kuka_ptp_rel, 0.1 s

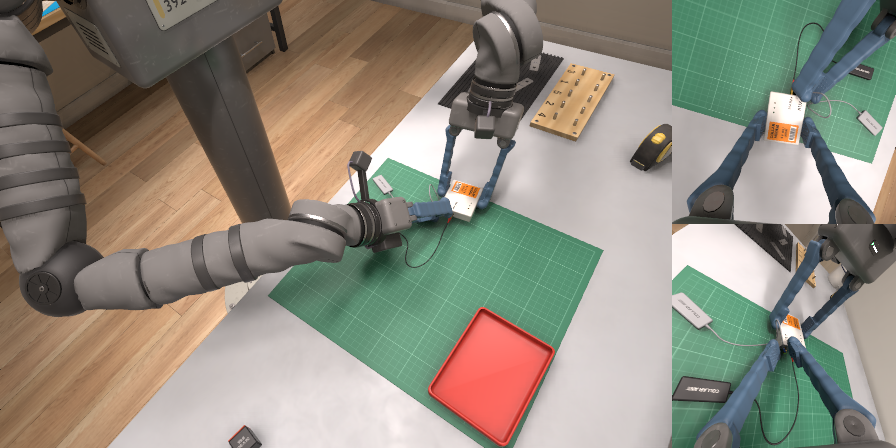R joints 36 32 -60 100 -117 42 -98, 514 56 26, 25 83 -49, 67 22 71, 13. L joints 75 43 -95 101 -116 68 -38, 527 120 21, 8 -33 -94, -97 -23 0, 53. Camera 718 -331 594, -46 37 -81, 74 66 -12

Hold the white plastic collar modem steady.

R: PTP_REL {A1 0.05, A2 1.26, A3 0.39, A4 1.07, A5 0.75, A6 0.31, A7 -0.22}
L: GRIP(43.6)
